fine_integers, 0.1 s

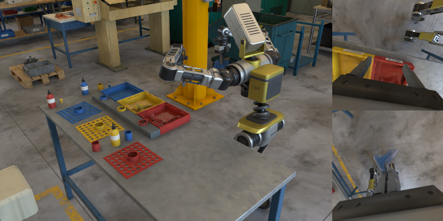R 373 -152 211, 0 0 -100, 0 -100 0, 4. L 374 249 182, 0 0 -100, -100 0 0, 86. Base. Camera -902 1378 904, 69 -55 -47, -64 -77 -4
37288,-15198,21134,-31402,41,45,412,37383,24874,18202,22156,-22257,11,8551,0,0,0

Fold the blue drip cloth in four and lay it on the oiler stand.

37324,-15201,21119,-31401,47,63,636,37417,24868,18177,22149,-22262,-25,8551,5625,1,1
